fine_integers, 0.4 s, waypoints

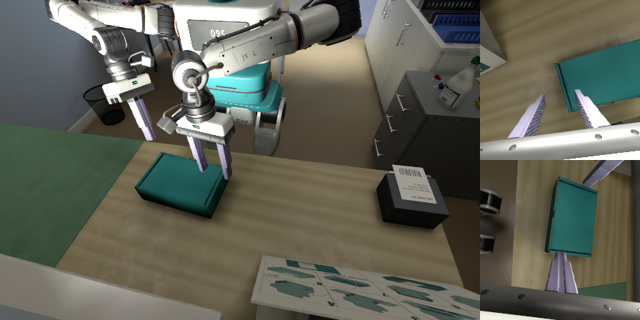R 457 -121 881, 29 27 -92, 96 -3 29, 0. L 520 113 872, 6 7 -100, -14 -99 -8, 64. Base. Camera 859 323 1335, -62 -25 -74, -31 95 -6
45700,-12058,88130,21477,21806,6332,0,52040,11309,87210,-30586,2226,-863,6419,0,0,0

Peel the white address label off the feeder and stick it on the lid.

53092,-11804,88222,23831,23664,7514,0,45475,25328,88927,-28506,7518,-2304,3035,-2,-7,-2
